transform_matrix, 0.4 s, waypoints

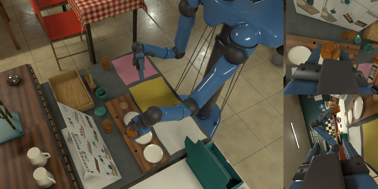R 455 -70 1000, 34 94 0, 0 0 -100, 76. L 675 236 971, 35 -28 -89, 0 -95 30, 61. Base. Camera 949 785 2130, -30 -51 -81, -88 47 3
right matrix: 0.939 0.003 0.345 0.455 -0.345 0.000 0.939 -0.070 0.003 -1.000 0.001 1.000; gripper: 0.076
left matrix: 0.938 0.003 0.347 0.675 0.108 -0.953 -0.282 0.236 0.330 0.302 -0.894 0.971; gripper: 0.061
base: 0.000 0.000 0.000

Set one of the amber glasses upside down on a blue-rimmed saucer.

left matrix: 0.941 -0.002 0.338 0.592 0.241 -0.697 -0.675 0.156 0.237 0.717 -0.655 0.981; gripper: 0.056
